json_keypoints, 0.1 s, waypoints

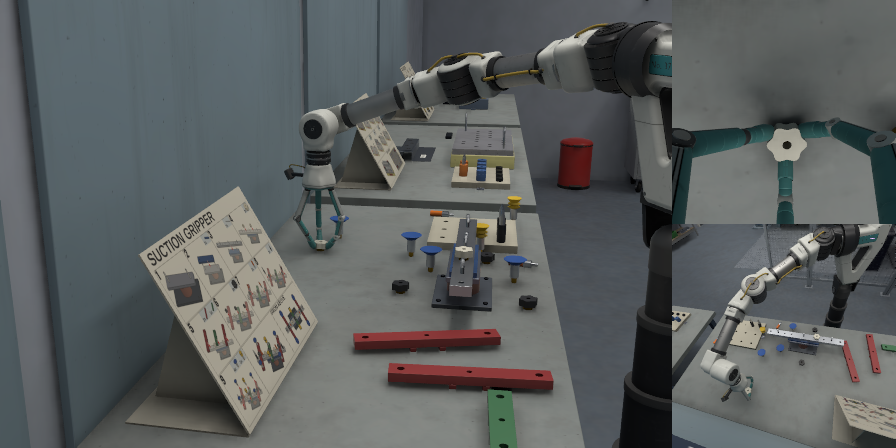R 478 -716 19, 0 0 -100, -94 -33 0, 26, tips 0 -16 197, 17 11 199, -17 12 199. Base. Camera 907 1117 603, -24 -93 -27, -97 25 0
{"arm": {"points": [478.7, -715.6, 138.5, 499.9, -708.4, 18.5, 456.9, -723.5, 18.6], "thumb": [0.0, -16.4, 197.0], "index": [17.2, 11.4, 198.9], "middle": [-17.0, 11.5, 198.8]}, "base": [0.0, 0.0, 0.000]}

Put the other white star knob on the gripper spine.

{"arm": {"points": [477.5, -715.4, 172.5, 517.0, -702.7, 52.8, 439.8, -729.2, 52.3], "thumb": [0.0, 24.9, 176.6], "index": [-37.5, -21.7, 162.6], "middle": [36.9, -22.6, 162.8]}, "base": [0.2, -0.7, 0.000]}
